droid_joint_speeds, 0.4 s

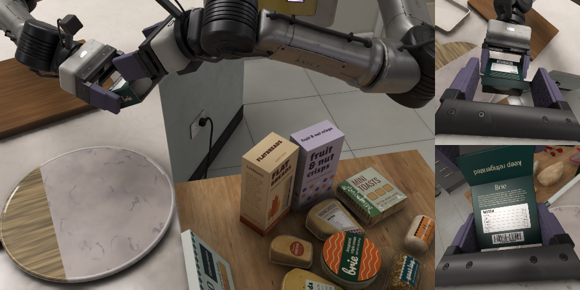R joints 41 73 -42 122 135 -37 -54, 446 -229 298, 27 93 -25, 95 -29 -6, 76. L joints 82 6 -67 86 113 -58 148, 463 -190 379, -28 -83 -48, -95 29 5, 77. Torso joints 321. Base. Camera 1065 7 761, -73 -9 -68, -12 99 -1

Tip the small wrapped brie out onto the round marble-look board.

[0.00, 0.00, 0.00, 0.00, 0.00, -0.01, 0.00, 0.22, 0.01, -0.02, 0.00, -0.01, -0.01, 0.01, 0.01, 0.20, 0.000, 0.000, 0.000, 0.000]
